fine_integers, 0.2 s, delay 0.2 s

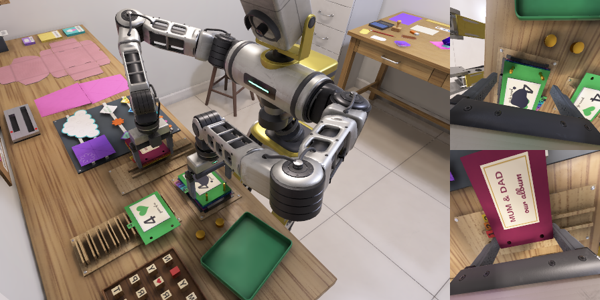R 358 -197 31, 0 0 -100, -100 7 0, 100. L 303 26 56, 0 0 -100, 100 -6 0, 110. Base. Camera 625 476 697, -47 -56 -68, -77 64 0
35812,-19715,3056,21455,-22900,16,9989,30290,2597,5570,22893,21502,8,11000,0,0,0

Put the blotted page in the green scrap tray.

35809,-19716,3091,21446,-22890,35,7983,30321,2614,3422,22806,21599,8,11000,1,-2,2
